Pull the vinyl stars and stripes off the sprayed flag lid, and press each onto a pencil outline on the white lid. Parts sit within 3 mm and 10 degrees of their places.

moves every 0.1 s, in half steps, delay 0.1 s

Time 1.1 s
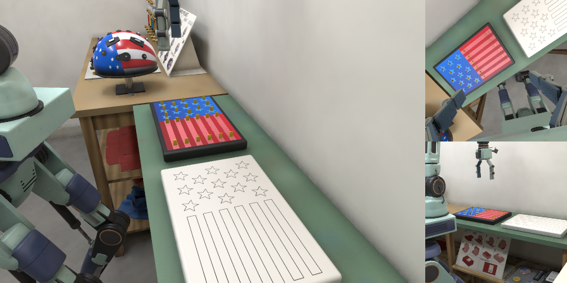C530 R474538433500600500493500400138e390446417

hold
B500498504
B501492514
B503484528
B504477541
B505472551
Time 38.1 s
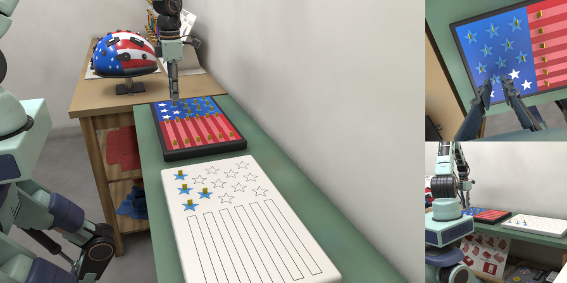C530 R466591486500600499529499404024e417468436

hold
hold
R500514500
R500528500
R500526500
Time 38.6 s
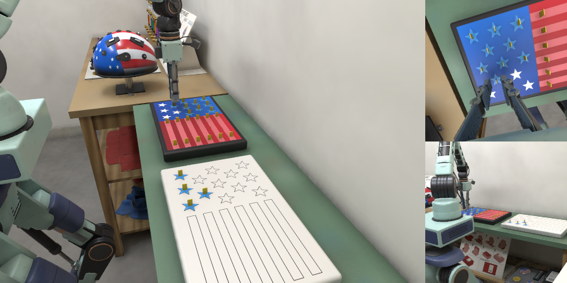C530 R466592486500600500529500404024e418469437

R500514500
hold
hold
R502500499500502500476
hold
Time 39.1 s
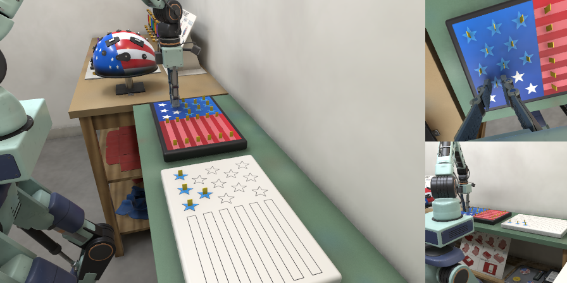C530 R466595486500600500529500404024e419470437

R500500500500500500500
hold
hold
hold
R499478498e488490496
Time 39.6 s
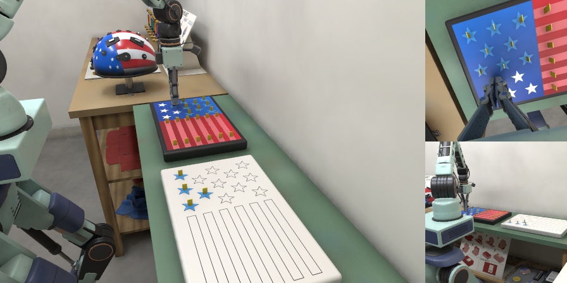C530 R466595486500600500528500404000e419470437

R502456493
R507448470
R515456443
R523470417
R526482399
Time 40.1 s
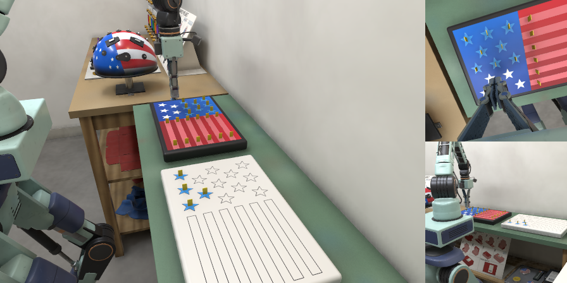C530 R469584475500600500528500404000e415462428

R528492392
R530496391
R528498392
R529500389
R527500390
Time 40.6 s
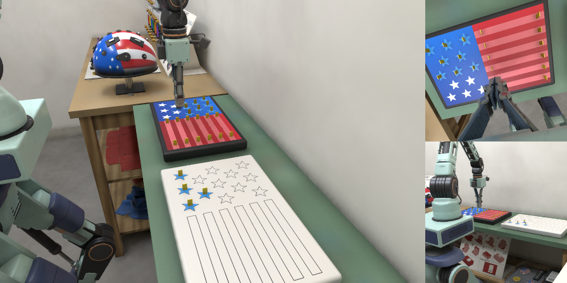C530 R476583445500600500528500404000e416456414

R528500392
R529500389
R530500391
R529500389
R528500392
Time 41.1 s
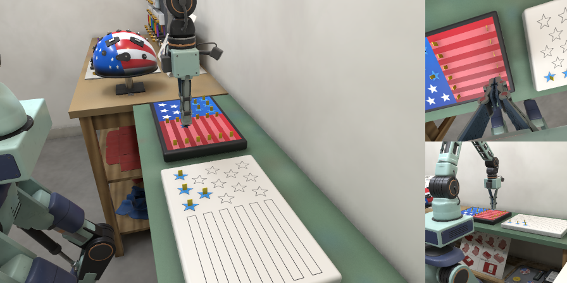C530 R484583415500600500528501404000e419455404

R528504392
R528508392
R526516399
R523522408
R519526431
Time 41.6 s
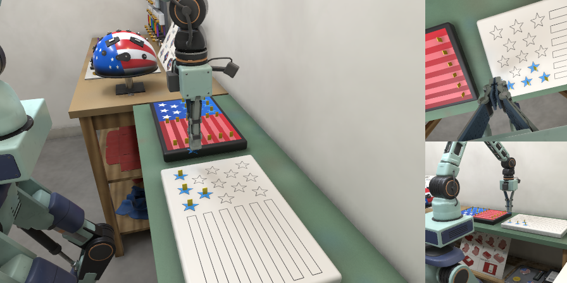C530 R490585390499600500528501404000e426457395

R512526452
R505514477
R503504495
hold
R500500500
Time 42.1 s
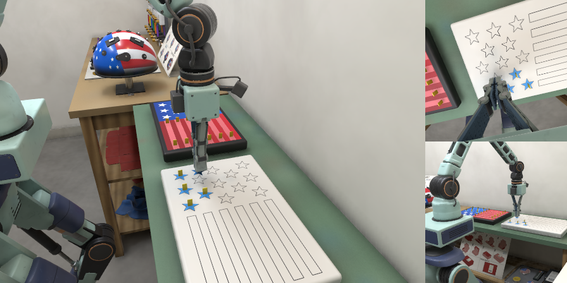C530 R492590381500600500528500404000e429459393

R500502500
R500516500
R501532502
R501534502
R500522500
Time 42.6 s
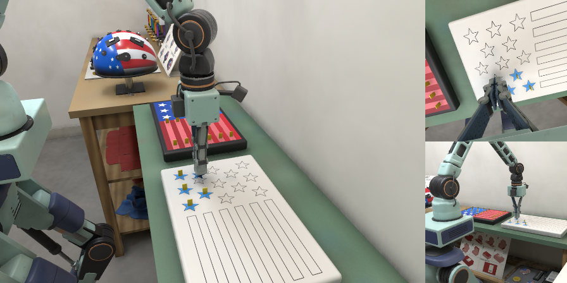C530 R492595381499600500528500404000e433461393

R500510500
hold
hold
R499506498500500500518
hold
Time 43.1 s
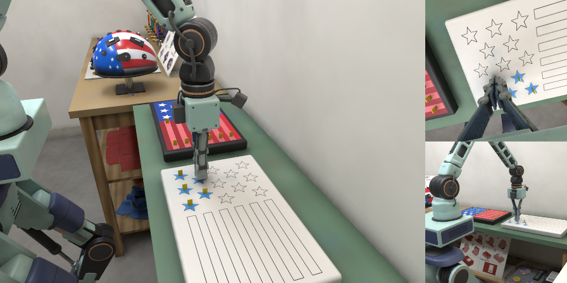C530 R492596381500600500528500404005e433462393

hold
hold
hold
hold
R500488500e494496508
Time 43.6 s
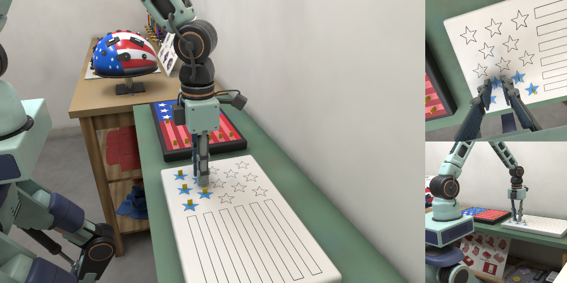C530 R492596381500600500528500404024e433462392

R501468502
R499454515
R495454535
R493464561
R489474588
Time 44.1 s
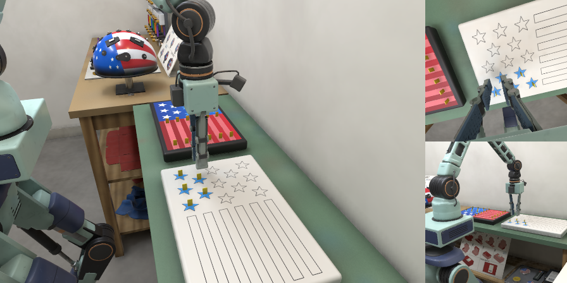C530 R491585391500600500528500404024e426458396

R485484602
R484492606
R485498608
R485500608
R484500606
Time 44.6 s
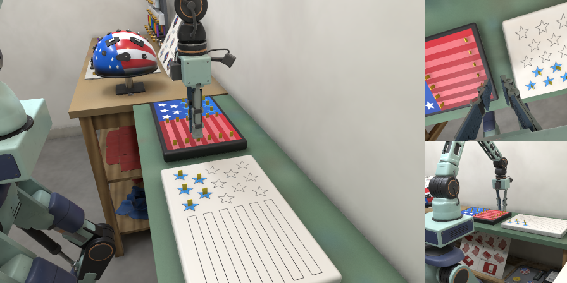C530 R487584417500600499528499404024e422457406

R487500607
R487502607
R485502608
R484502606
R484506606
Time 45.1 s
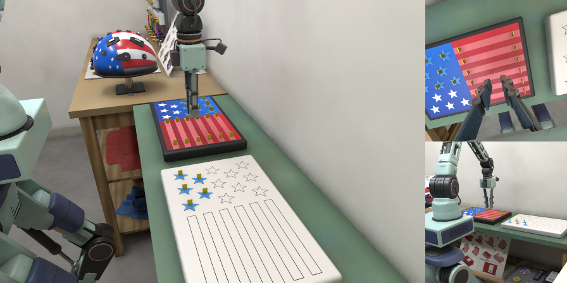C530 R484584446500600499528499404024e421460417

R485512602
R488520592
R491524575
R493526555
R494520533
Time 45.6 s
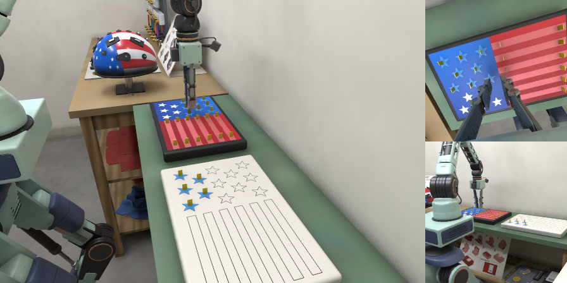C530 R481589468500600499528499404024e423467429

hold
hold
hold
hold
R500514500
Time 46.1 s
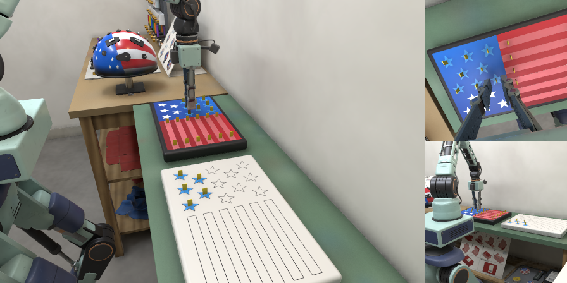C530 R480591470500600500528500404024e424467430

R500528500
R500526500
R500514500
hold
hold
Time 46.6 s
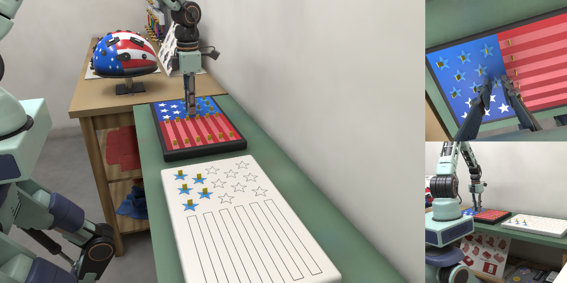C530 R480595470500600500528500404024e425469431

R500500500500500500476
hold
hold
hold
hold
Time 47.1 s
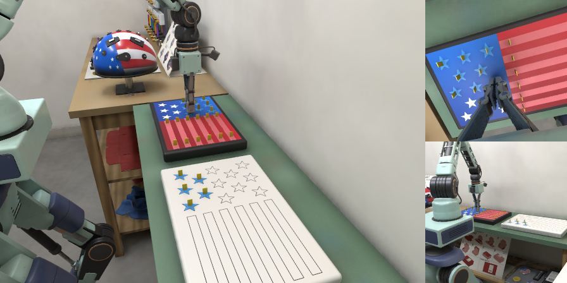C530 R480595470500600500528500404000e425469431

hold
R500478500
R503456495
R507448470
R515456443
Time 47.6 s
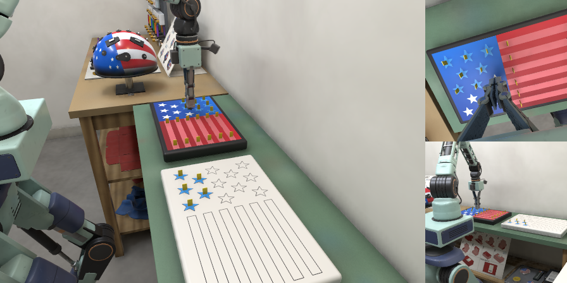C530 R481588468500600500528500404000e423465428

R523468415
R525482397
R527492390
R528498392
R530500393
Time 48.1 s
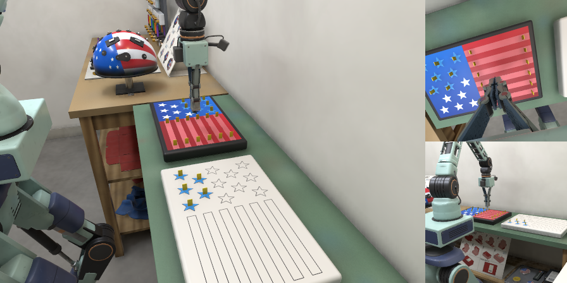C530 R488583438500600500528500404000e423460415

R530500391
R529500389e508496468
R529500389
R528500392
R529500389
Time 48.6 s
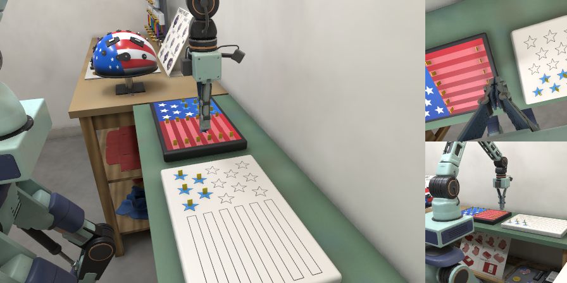C530 R495583411500600500528500404000e427459404

R528500392
R529500389
R529504389
R528508392
R526514399
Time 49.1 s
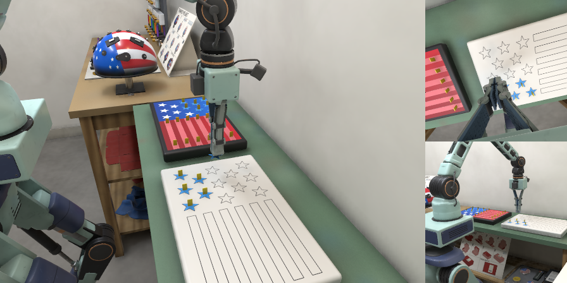C530 R503584378499600500528500404000e433462393

R523522410
R519526431
R514526451
R505516477
hold
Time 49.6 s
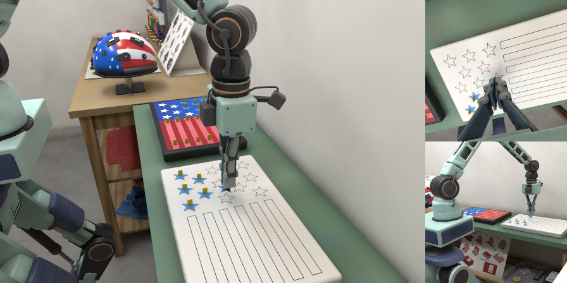C530 R507590365499600500528500404000e440467386

hold
hold
R499518498
R499534498
R500534500
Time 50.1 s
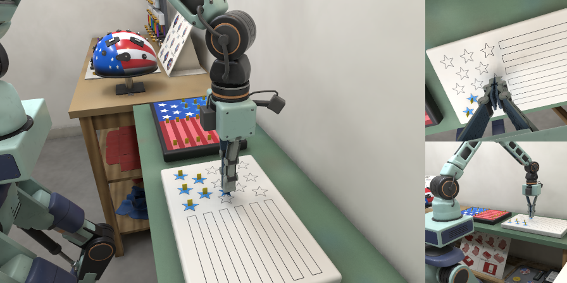C530 R506593365499600500528500404000e442468386

R500522500
R500510500
hold
hold
R500506500500500500518
hold
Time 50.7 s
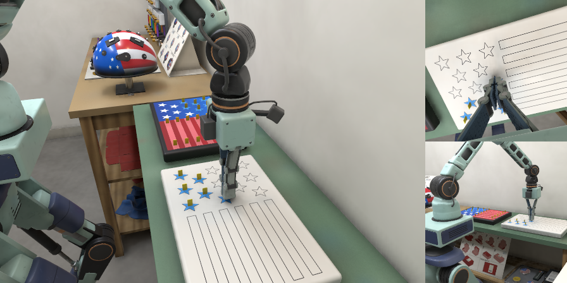C530 R506595365500600500528500404000e443469386

hold
hold
hold
hold
R500488500
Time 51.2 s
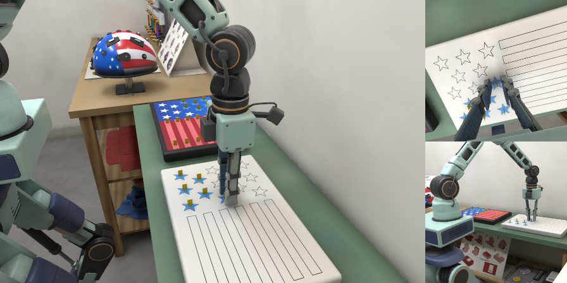C530 R506596365500600500528500404024e443470386

R501466502
R497452516
R488452542
R481464569
R475476592
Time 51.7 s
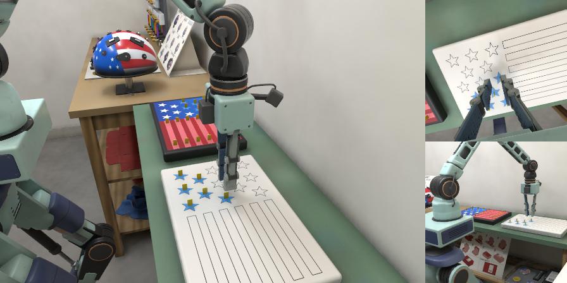C530 R505587371500600500528500404024e436464390

R472486606
R472494612
R471498611
R471500611
R471500611
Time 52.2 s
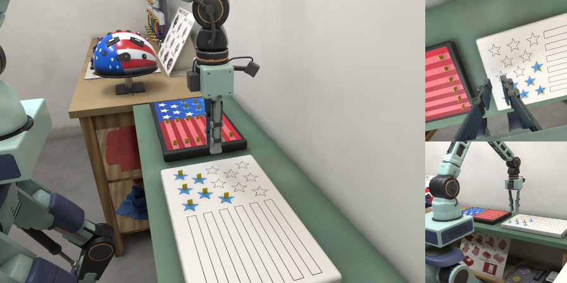C530 R498584400500600499528499404024e428459401

R471500611
R471500611
R470500609
R472500608
R471500611e486508547
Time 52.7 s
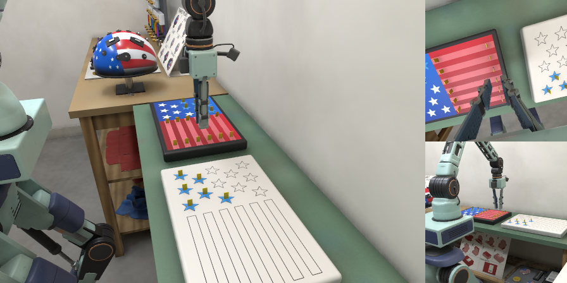C530 R489584433500600499528499404024e424459412

R472500612
R469502611
R472502608
R471504611
R472512606
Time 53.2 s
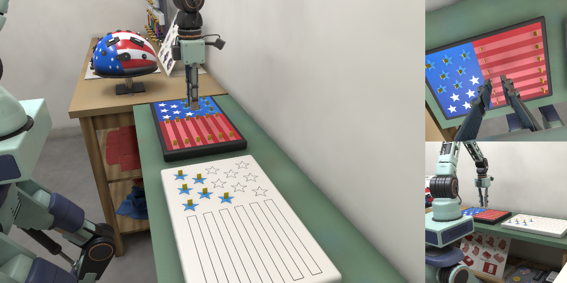C530 R482584460500600499528499404024e421463425

R473520599
R478524581
R485526557
R492520534
R496510514
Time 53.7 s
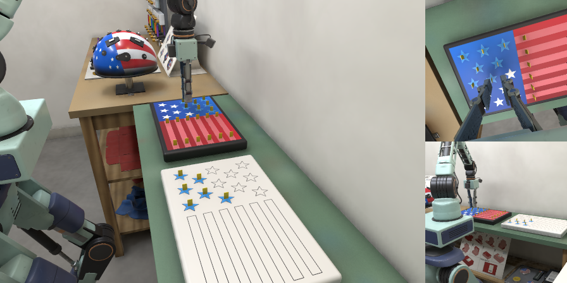C530 R477590482500600499528499404024e422470436

R499502503
hold
hold
R502514499
R502528499
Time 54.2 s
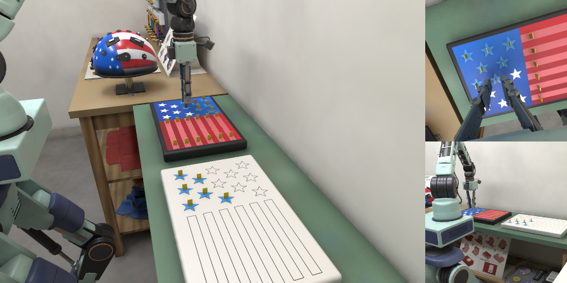C530 R477591482500600500528500404024e422471436

R500526500
R500514500
hold
hold
R500500500500500500476
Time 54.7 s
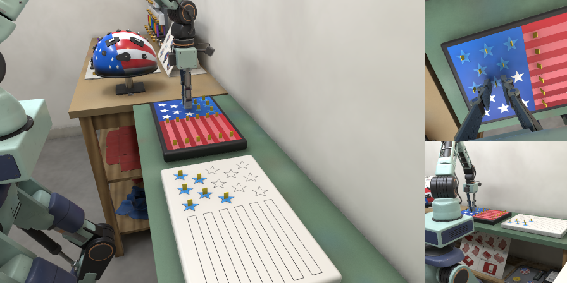C530 R477595482500600500528500404024e423472437

hold
hold
hold
hold
hold
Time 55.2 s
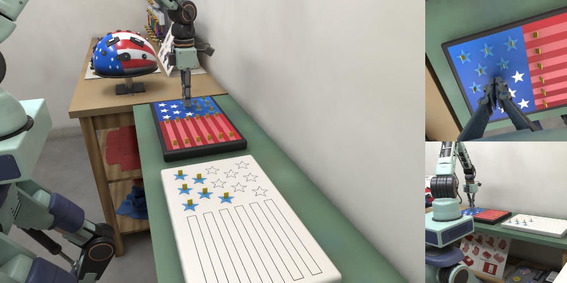C530 R477595482500600500528500404000e423472437

hold
hold
hold
hold
R500478500
R503456495
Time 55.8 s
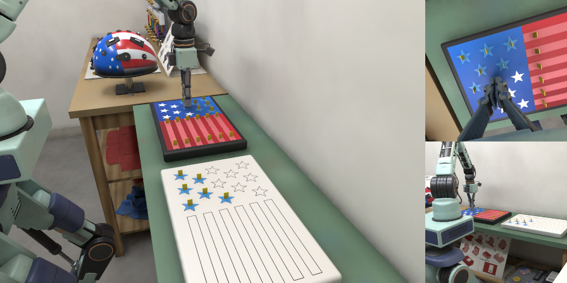C530 R477594482500600500528500404000e423472437

R507448470
R515456443
R523470415
R526482399
R528490392
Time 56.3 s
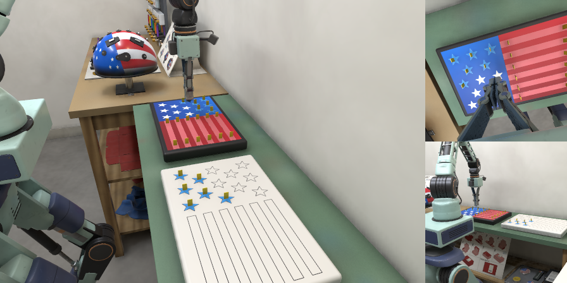C530 R482583462500600500528500404000e421463425

R528496392
R528500392
R527500390
R530498391
R529500389
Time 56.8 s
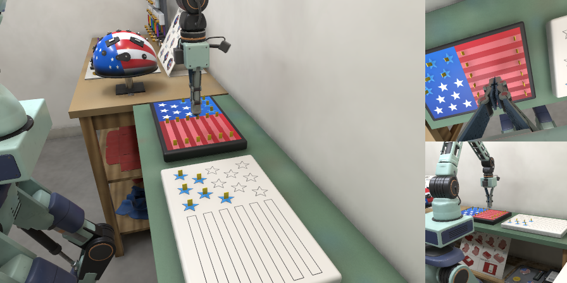C530 R489583432500600500528500404000e423459413

R527500390
R528500392
R529500389
R529502389e517504469
R528504392e520506470
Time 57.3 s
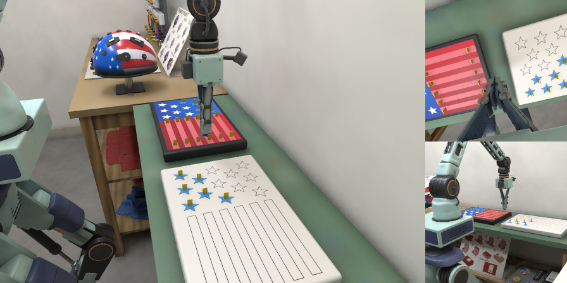C530 R496583405499600500528500404000e427459402

R527508395e525508467
R526514399e529514465
R523522410e529518467
R520526432499500498500e527518474
R512526452e522514484
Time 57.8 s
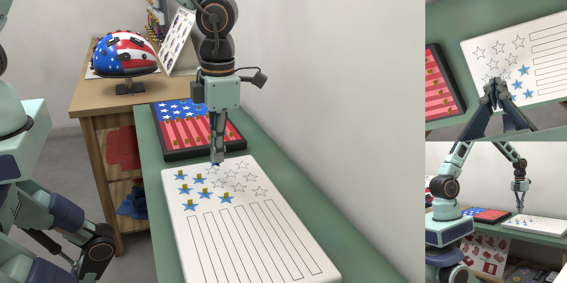C530 R502588380499600500528501404000e435463393

R505514477
R502504493
hold
hold
hold
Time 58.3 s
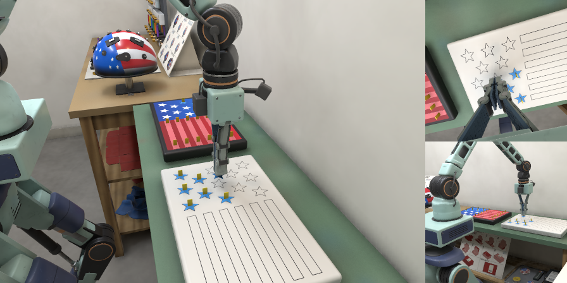C530 R503589377500600500528500404000e436464392

R500518500
R500534500
R500534500
R500522500
R500510500
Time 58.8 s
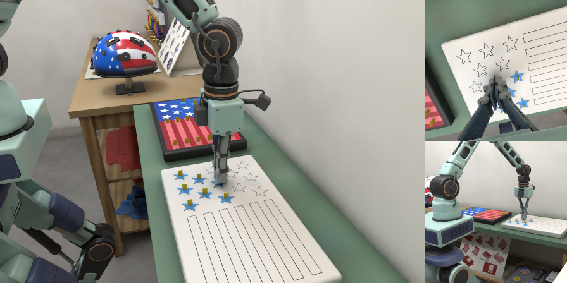C530 R503595377500600500528500404000e440467392

R500506500
hold
hold
R500506500500500500518
hold
hold
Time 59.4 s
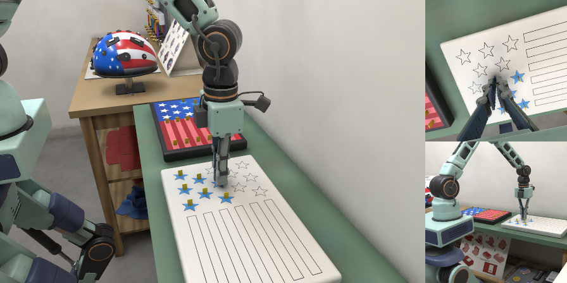C530 R503596377500600500528500404017e440467392

hold
hold
hold
R500488500
R500466500
R495452516
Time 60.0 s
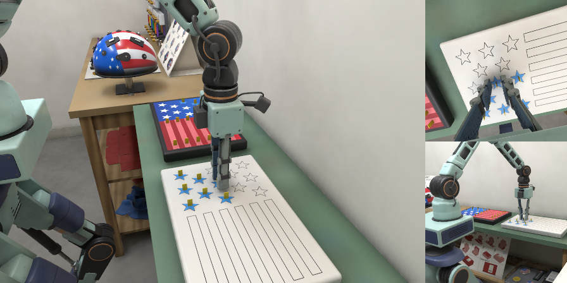C530 R503593377500600500528500404024e438465392

R488452542
R481464571
R476476594
R472486608
R470494609
